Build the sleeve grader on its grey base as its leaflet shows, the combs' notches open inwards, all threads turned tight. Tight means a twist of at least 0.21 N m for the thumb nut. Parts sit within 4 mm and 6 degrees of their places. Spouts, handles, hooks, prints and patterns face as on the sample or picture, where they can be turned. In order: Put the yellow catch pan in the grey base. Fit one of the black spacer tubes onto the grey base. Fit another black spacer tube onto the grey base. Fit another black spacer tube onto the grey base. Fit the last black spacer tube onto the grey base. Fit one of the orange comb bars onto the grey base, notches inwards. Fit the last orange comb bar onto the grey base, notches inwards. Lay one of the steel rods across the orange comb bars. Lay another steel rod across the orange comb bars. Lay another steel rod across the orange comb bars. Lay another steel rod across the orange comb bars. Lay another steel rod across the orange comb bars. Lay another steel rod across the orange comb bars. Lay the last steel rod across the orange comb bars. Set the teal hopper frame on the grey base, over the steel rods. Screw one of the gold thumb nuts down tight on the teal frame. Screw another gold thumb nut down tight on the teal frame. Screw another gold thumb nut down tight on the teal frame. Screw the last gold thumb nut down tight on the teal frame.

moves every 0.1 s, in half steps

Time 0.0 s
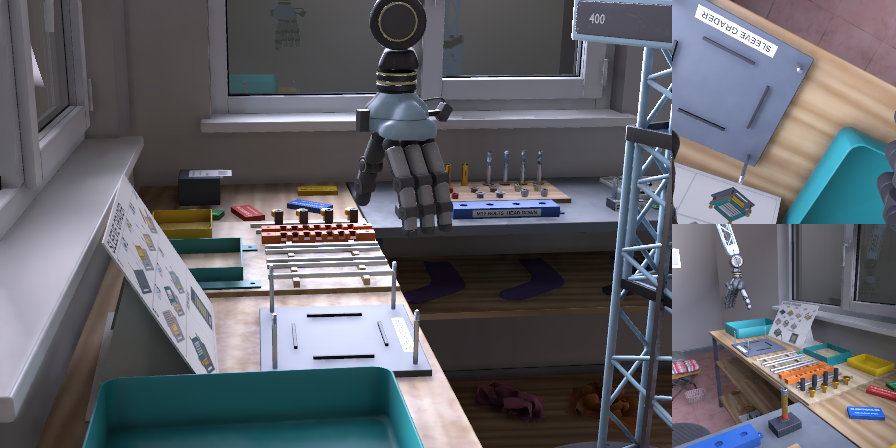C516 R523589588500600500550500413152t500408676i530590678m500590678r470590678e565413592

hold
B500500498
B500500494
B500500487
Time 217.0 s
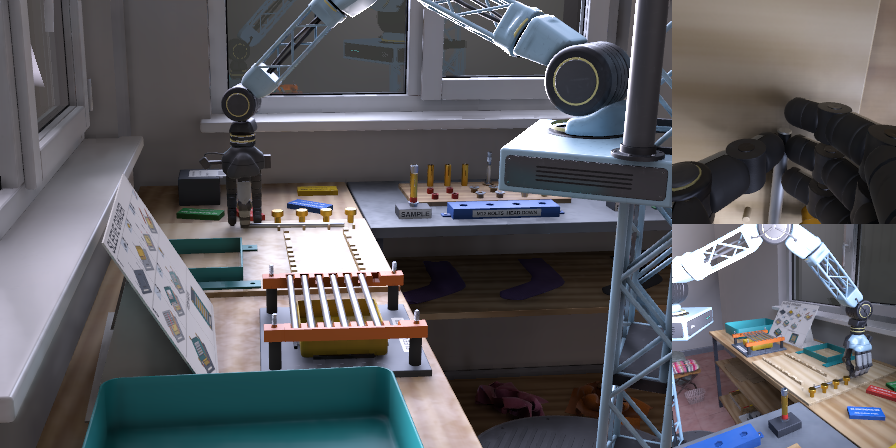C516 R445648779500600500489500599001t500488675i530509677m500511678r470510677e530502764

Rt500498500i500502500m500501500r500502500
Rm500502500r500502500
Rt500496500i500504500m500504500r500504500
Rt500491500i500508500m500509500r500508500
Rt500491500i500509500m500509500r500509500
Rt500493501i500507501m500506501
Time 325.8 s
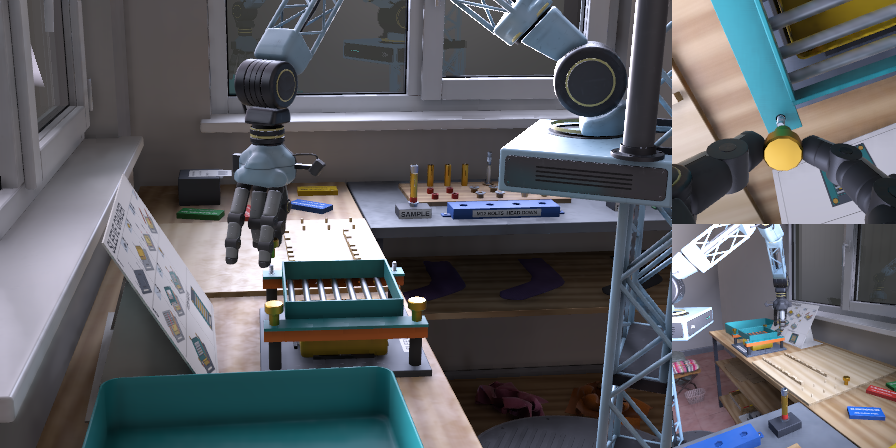C516 R471619641500600500470500405024t500475675i530595676m500522678r470595676e525478714

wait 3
R501498502
hold
R501498502
R501500502
hold
hold
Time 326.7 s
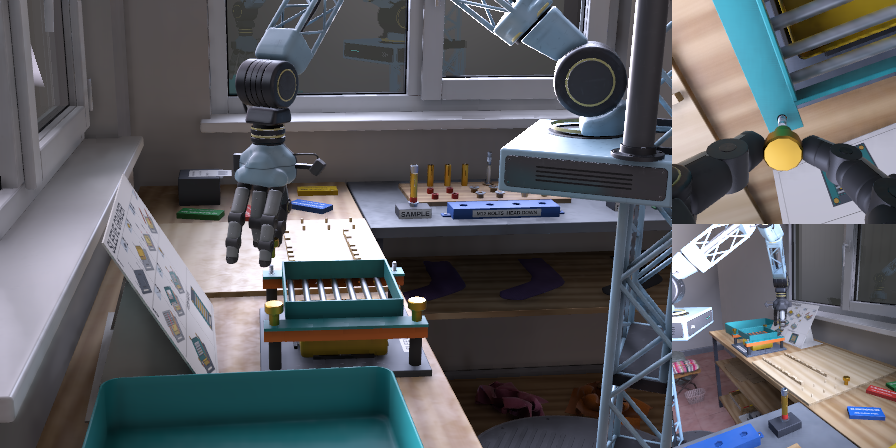C516 R471619642500600500470500405024t500475675i530595676m500522678r470595676e526477714

hold
R500504500
R501508502
R503510501502500499500
R503510501
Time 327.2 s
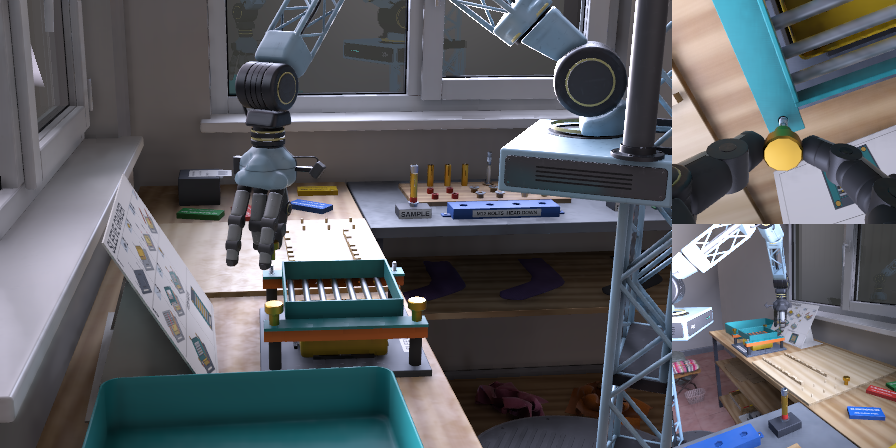C516 R471621642500600500470500405024t500475675i530595676m500522678r470595676e525478714

R502512499
R500512500
R500512500
R500510500
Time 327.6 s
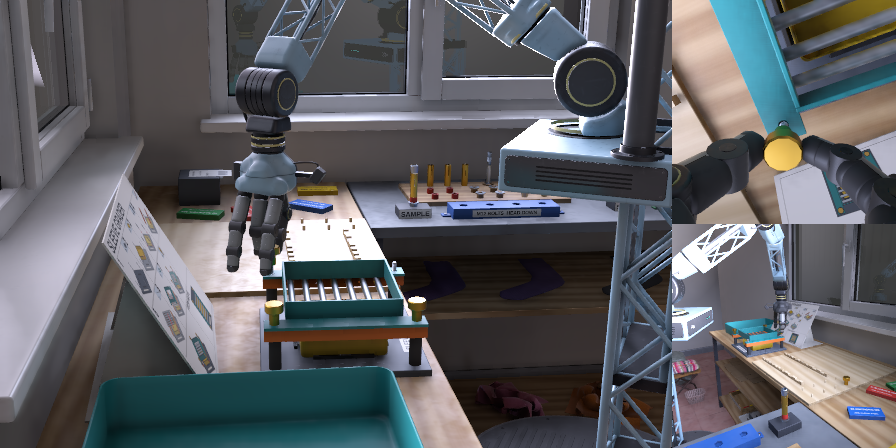C516 R471623642500600500470501405024t500475675i530595676m500522678r470595676e524479713

R500512500
R500510500
R501512502
R501510502
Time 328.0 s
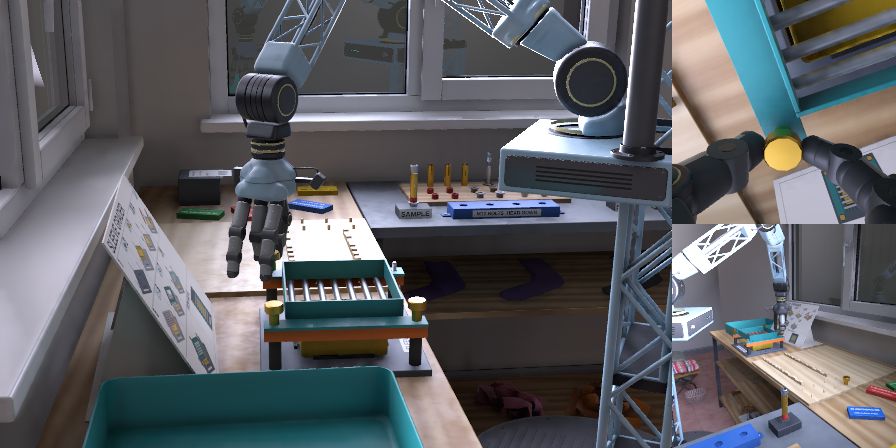C516 R471626642500600501470501405024t500475675i530595676m500522678r470595676e523481712

R500512500
R500498500
hold
hold
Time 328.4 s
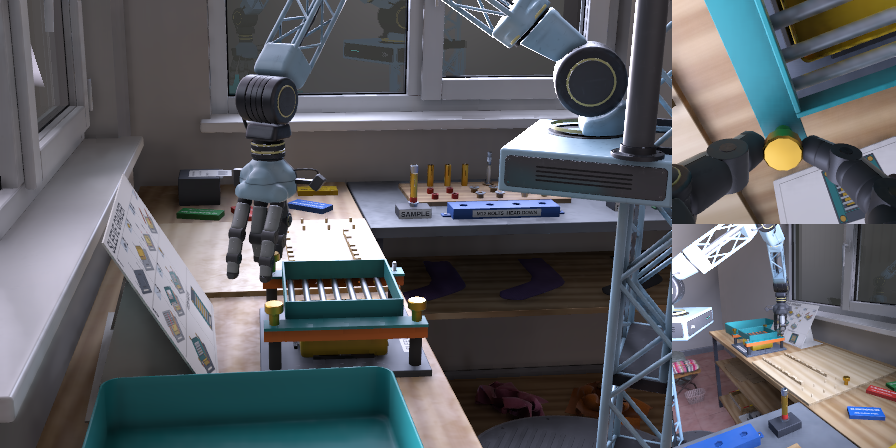C516 R471626642500600501470501405024t500475675i530595676m500522678r470595676e523481712

hold
hold
hold
R501498502501538502500
R501498502501576502500
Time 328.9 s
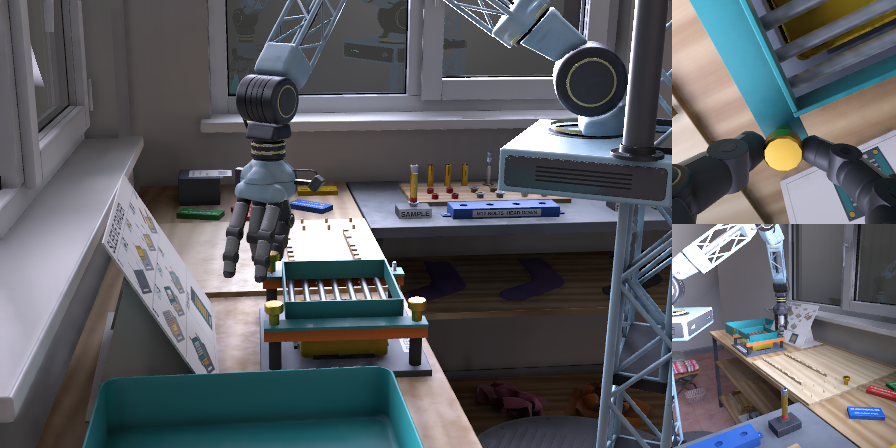C516 R471626642500600500454500411024t500475675i530595676m500522678r470595676e523480711

R500498500500598500500
R500500500500602500500e515478457
R500500500500606500500
R500498500500606500500
